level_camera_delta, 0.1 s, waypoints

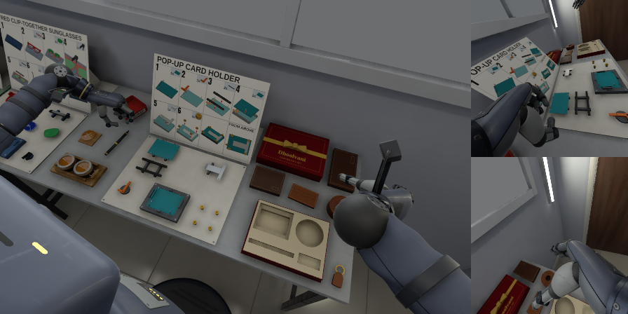R 303 461 258, 6 68 73, 98 11 -19, 96, tips 15 -12 123, 21 106 124, 4 106 125, -13 107 122, -28 104 102. L -357 651 573, 23 94 -27, -97 18 -17, 12, tips 17 -28 107, 17 -67 108, 6 -43 74, -10 -40 66, -22 -39 60. Base. Camera 785, 3 82 57, 100 -4 0

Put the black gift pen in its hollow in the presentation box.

R500500500 L487504507503510503499t500500500i499500500m500500501r500501500l500500500 B500500500
